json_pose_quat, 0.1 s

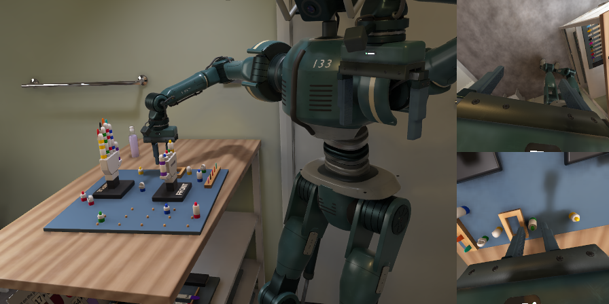R 286 -526 64, 0 0 -100, 71 -71 0, 32. L 352 386 373, 0 0 -100, 0 -100 0, 110. Base. Camera 891 771 552, -53 -78 -32, -81 58 -7
{"right": {"position": [0.286, -0.526, 0.064], "rotation": [0.002, 0.923, 0.384, 0.002], "gripper": 0.032}, "left": {"position": [0.352, 0.386, 0.373], "rotation": [0.000, -1.000, -0.001, 0.000], "gripper": 0.110}, "base": [0.000, 0.000, 0.000]}

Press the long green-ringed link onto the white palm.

{"right": {"position": [0.286, -0.526, 0.046], "rotation": [0.001, 0.924, 0.384, 0.002]}}
